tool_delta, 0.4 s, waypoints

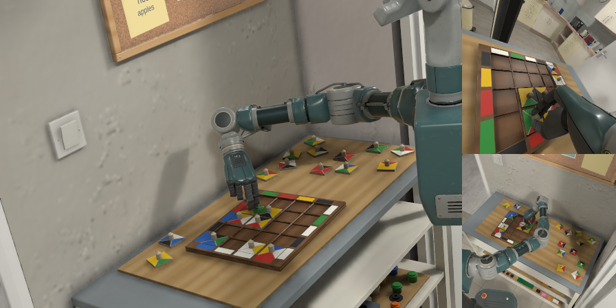R -80 820 1693, -1 100 0, 21 0 -98, 5, tips 15 34 124, 24 53 126, 6 55 125, -10 42 58, -22 41 53. Base. Camera 1691, -6 37 93, 99 16 0

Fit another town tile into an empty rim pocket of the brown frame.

R500501503500500500501t500499500i500501500m500501500r500500500l500500500 B500500500
